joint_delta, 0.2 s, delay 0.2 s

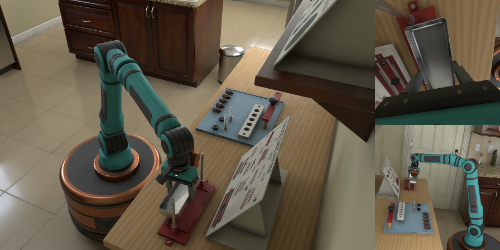R joints 18 13 87 1 77 -124, 763 -222 73, 5 0 -100, -96 -28 -5, 69. Base. Camera 1278 -783 948, -52 60 -61, 75 66 1

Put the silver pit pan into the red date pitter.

R489523495503473510490 B500500500
